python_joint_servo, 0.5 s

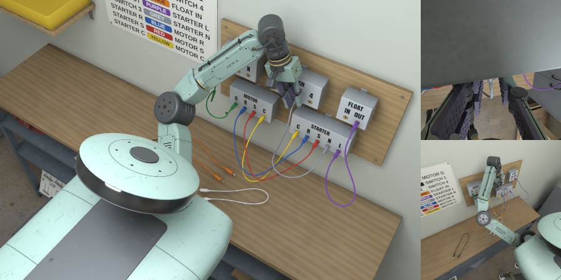R joints -42 113 52 78 -118 -110 -57, 705 -82 406, 10 -35 -93, 0 -94 35, 19. Torso joints 620. Base. Camera -239 -437 1410, 52 37 -77, 56 -83 -1
arm.servo_j([-0.726, 1.967, 0.908, 1.362, -2.064, -1.916, -0.988])
arm.gripper.move(0.019)
torso.move(0.620)
base.move(0.000, 0.000, 0.000)

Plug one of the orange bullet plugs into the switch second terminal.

arm.servo_j([-0.762, 1.968, 0.837, 1.365, -2.116, -1.932, -1.021])
